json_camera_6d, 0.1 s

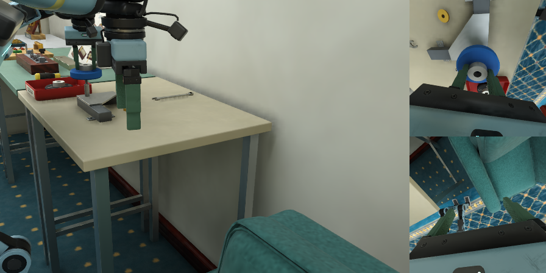R -129 -43 662, -3 94 35, 32 34 -88, 110. L -386 -231 1277, -10 86 50, -94 8 -32, 41. Base. Camera 380, 3 -94 -35
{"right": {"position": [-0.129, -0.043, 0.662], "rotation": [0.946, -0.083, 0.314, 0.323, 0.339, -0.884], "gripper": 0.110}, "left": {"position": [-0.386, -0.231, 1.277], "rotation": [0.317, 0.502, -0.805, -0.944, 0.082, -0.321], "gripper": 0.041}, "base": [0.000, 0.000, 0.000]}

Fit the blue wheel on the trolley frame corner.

{"right": {"position": [-0.130, -0.043, 0.662], "rotation": [0.946, -0.083, 0.314, 0.323, 0.339, -0.884], "gripper": 0.110}, "left": {"position": [-0.386, -0.229, 1.278], "rotation": [0.317, 0.501, -0.805, -0.944, 0.082, -0.321], "gripper": 0.031}, "base": [0.000, 0.000, 0.000]}
